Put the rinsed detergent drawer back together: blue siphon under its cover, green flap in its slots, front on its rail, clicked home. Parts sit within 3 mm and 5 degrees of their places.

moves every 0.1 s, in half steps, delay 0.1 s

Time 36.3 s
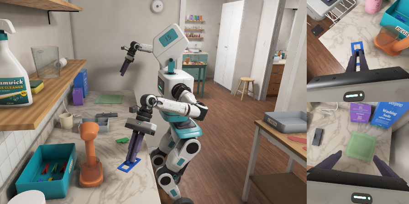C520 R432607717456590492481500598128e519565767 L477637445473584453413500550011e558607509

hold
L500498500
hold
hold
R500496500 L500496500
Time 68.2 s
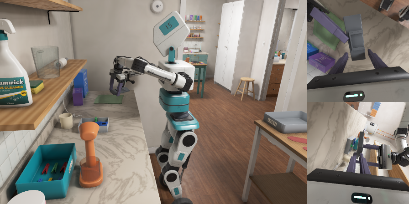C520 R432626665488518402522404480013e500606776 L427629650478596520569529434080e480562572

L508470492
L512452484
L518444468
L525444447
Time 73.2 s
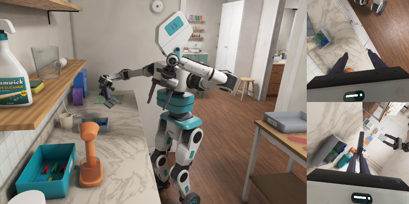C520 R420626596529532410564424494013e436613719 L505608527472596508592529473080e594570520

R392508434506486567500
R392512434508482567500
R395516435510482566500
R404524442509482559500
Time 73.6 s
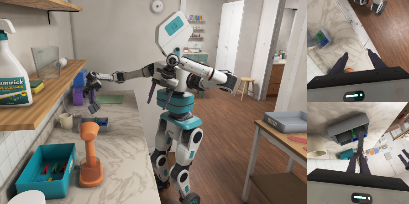C520 R397628582520550416594465501013e429610693 L505608527472596508592529473080e594570520

R416530450509482551500
R440532463508486538500
R462532478504492524500
R481528491501498513500
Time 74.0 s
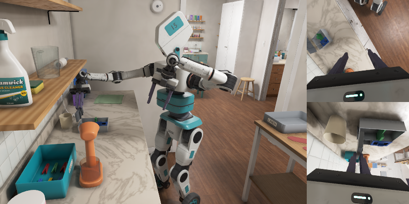C520 R381634572511561422599496512013e428605675 L505608527472596508592529473080e594570520

R493518499500500504500
R498510501
hold
hold
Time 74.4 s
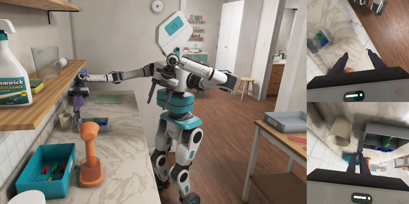C520 R379638572509562422599500512013e428606674 L505608527472596508592529473080e594570520

hold
hold
R499508503493500499500
R498516505486500498500
R499516507486502498500
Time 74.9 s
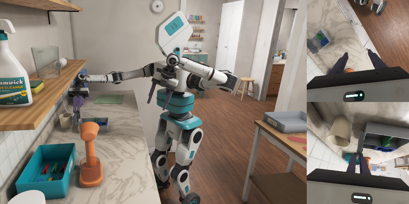C520 R379639572510559420599500512013e429609676 L505608527472596508592529473080e594570520

R500510504491502500500
R501506502496502500500
R504502500
R504500500
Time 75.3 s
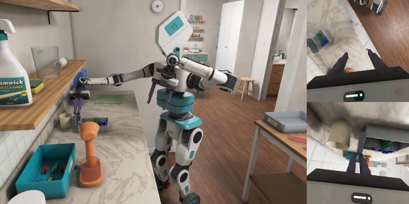C520 R379641573509554416599500511013e429612679 L505608527472596508592529473080e594570520

R504500500
R503504501
R502506499
R501506497500498500500
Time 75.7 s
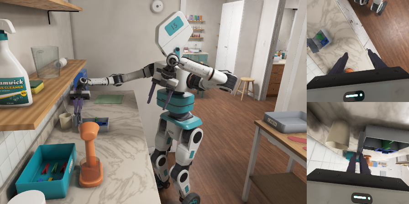C520 R380642573509554416599500511013e429612680 L505608527472596508592529473080e594570520

R502502495
R501500493506498499500
R500502491512498501500
R499506494512498503500
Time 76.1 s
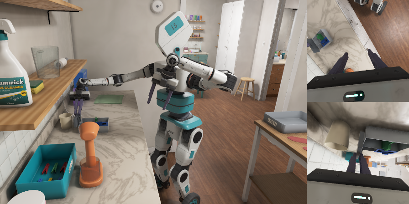C520 R380642572510557418599499512013e429610676 L505608527472596508592529473080e594570520

R499508498508498503500
R498504501504500500500
R500502500
hold
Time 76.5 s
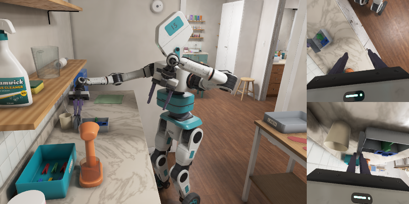C520 R380643571510561422599500513013e429608674 L505608527472596508592529473080e594570520

hold
R500508500
R500518500
R500522500
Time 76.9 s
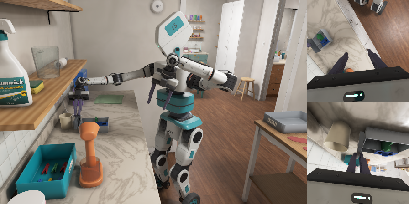C520 R380645571510561422599500513013e429609673 L505608527472596508592529473080e594570520

R500522500
R500522500
R500522500
R500526500503500501500
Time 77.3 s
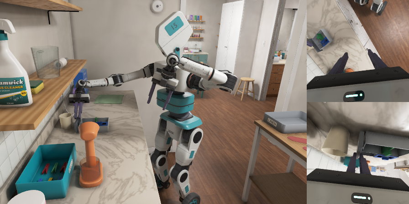C520 R380650571510561422599500513013e430611673 L505608527472596508592529473080e594570520

R501528502505500502500
R499528503507500501500
R498536505510500502500
R500536504
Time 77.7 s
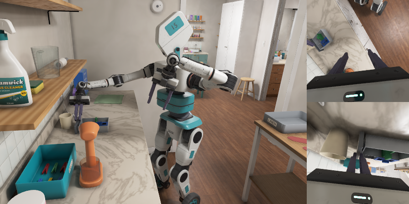C520 R380652571510562422599500513013e430612672 L505608527471596508592530473080e594570520

R500534504509500500500
R499524503505500498500
R499512503501500497500
R501500502499500498500
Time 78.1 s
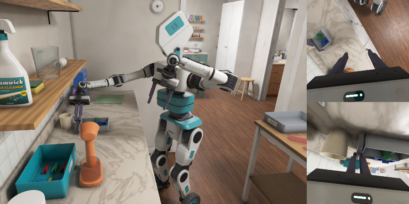C520 R380652571510562422599500513013e430612672 L505608527472596508592529473080e594570520

R501492502497500499500
R500488500
R500486500
hold
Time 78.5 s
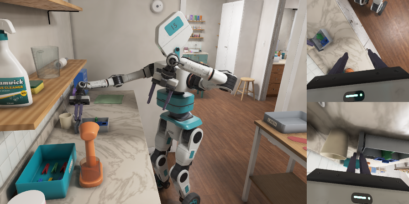C520 R380651571510562422599501513013e430612673 L505608527472596508592529473080e594570520

hold
hold
hold
hold
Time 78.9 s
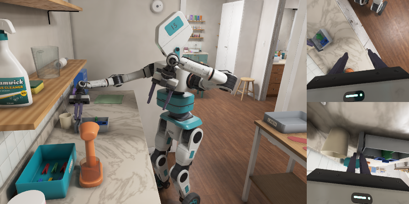C520 R380651571510561422599501513013e430612673 L505608527472596508592529473080e594570520

R500504500
R500512500499500498512
hold
hold
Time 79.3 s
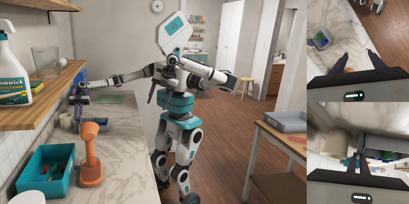C520 R380652571510561422599500513019e430612673 L505608527472596508592529473080e594570520

hold
hold
R501496502
R501486502
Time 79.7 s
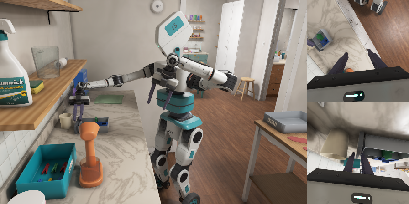C520 R380652571510561421599500513025e430612673 L505608527472596508592529473080e594570520

R508472503
R518460505500500500535
R534458513
R553460520
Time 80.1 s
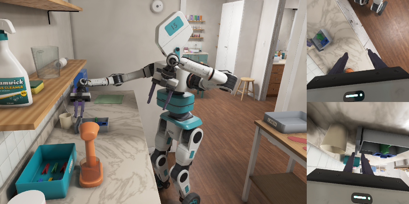C520 R384644573510561422599500513025e429611680 L505608527472596508592529473080e594570520

R566464525
R569470526
R552478518
R534488511
